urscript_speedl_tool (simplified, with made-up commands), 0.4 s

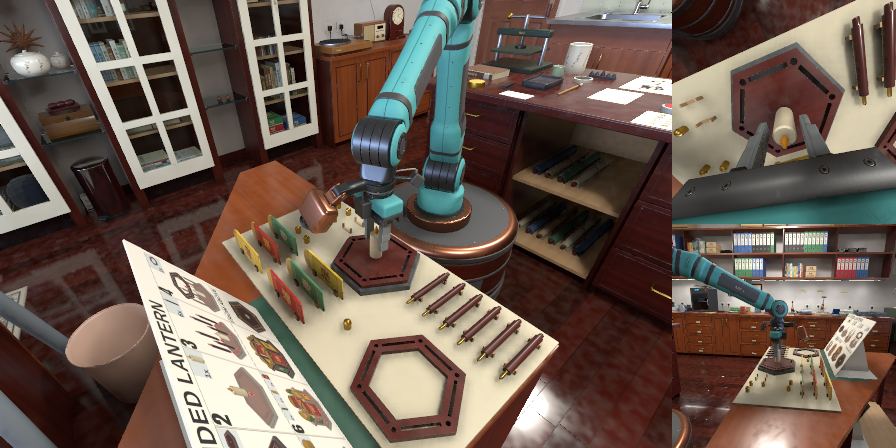R 63 464 580, -1 100 0, 49 0 -87, 42. Base. Camera 546, -3 58 81, 100 5 0

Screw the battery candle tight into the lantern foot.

speedl(in_tool([-0.002, 0.002, 0.000, 0.00, 0.00, 0.00]), a=5)
rq_move(249)
set_base([0.000, 0.000, 0.000])
